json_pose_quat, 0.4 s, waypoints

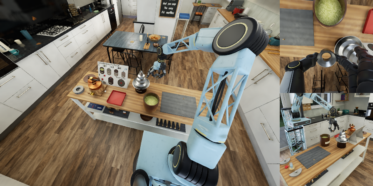R 744 212 329, 0 3 -100, 0 100 3, 38, tips 0 -32 175, 30 96 176, 0 29 178, -30 95 177. Base. Camera 12 220 994, 58 14 -80, 23 -97 0
{"arm": {"position": [0.744, 0.212, 0.329], "rotation": [0.000, -0.001, 1.000, 0.017], "gripper": 0.038, "thumb": [0.000, -0.032, 0.175], "index": [0.030, 0.096, 0.176], "middle": [0.000, 0.029, 0.178], "ring": [-0.030, 0.095, 0.177]}, "base": [0.000, 0.000, 0.000]}

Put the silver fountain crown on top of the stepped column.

{"arm": {"position": [0.780, 0.331, 0.360], "rotation": [0.001, -0.001, 1.000, 0.017], "gripper": 0.023, "thumb": [0.000, -0.018, 0.171], "middle": [0.000, 0.007, 0.171], "ring": [-0.030, 0.094, 0.177]}}
